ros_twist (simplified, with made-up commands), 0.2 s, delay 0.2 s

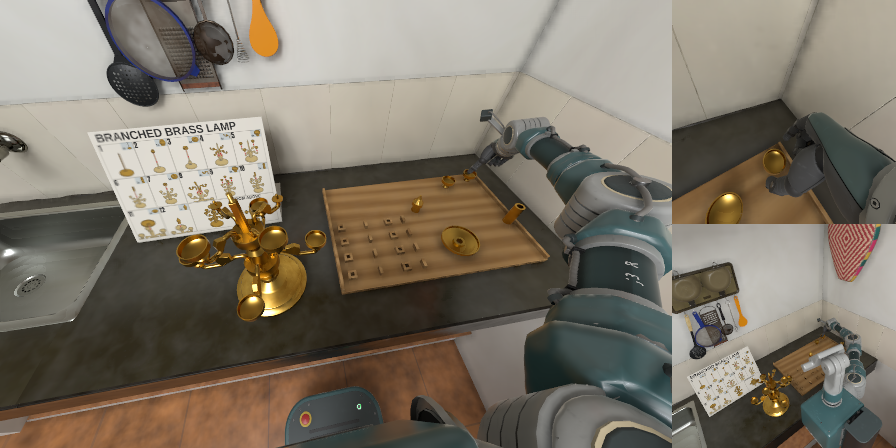R 683 -605 78, 24 19 -95, 58 -81 -1, 42, tips 15 8 125, 15 85 126, 6 44 74, -10 40 66, -21 39 59. Base. Head -10 50. Camera 130 -20 543, 63 -11 -77, -18 -98 0

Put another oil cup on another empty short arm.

twist: {linear: {x: -0.001, y: -0.004, z: -0.010}, angular: {x: 0.00, y: 0.00, z: 0.00}}
gripper: {position: 0.042}
thumb: {thumb_x: 0.000, thumb_y: 0.000, thumb_z: 0.000}
index: {index_x: 0.000, index_y: 0.000, index_z: 0.000}
middle: {middle_x: 0.000, middle_y: 0.000, middle_z: 0.000}
ring: {ring_x: 0.000, ring_y: 0.000, ring_z: 0.000}
little: {little_x: 0.000, little_y: 0.000, little_z: 0.000}
cmd_vel: {linear: {x: 0.000, y: 0.000}, angular: {z: 0.00}}
head: {pan: 0.00, tilt: 0.00}
